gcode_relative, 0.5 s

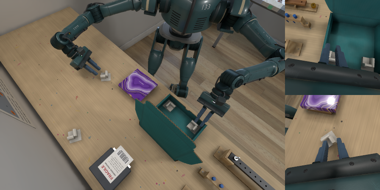R 456 -398 66, 2 67 -75, 100 -4 -1, 25. L 612 141 113, 63 -24 -74, -50 -85 -16, 16. Base. Camera 877 -74 710, -47 -7 -88, -25 97 5

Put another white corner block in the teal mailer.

T1 G91 G1 X0.3 Y10.7 Z-29.9 A0.0 B0.0 C0.0 S39.0
